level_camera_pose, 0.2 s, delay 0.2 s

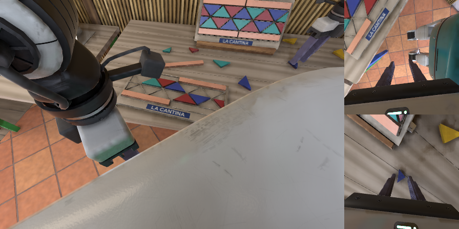R 569 388 522, 0 100 0, 95 0 30, 44. L -99 299 96, 0 100 0, 56 0 -83, 51. Base. Camera 1268, 0 86 52, 100 0 0
R642597380500600500595500530044 L475575274500600500556500417051 B500500500

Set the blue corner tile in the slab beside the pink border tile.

R642599381
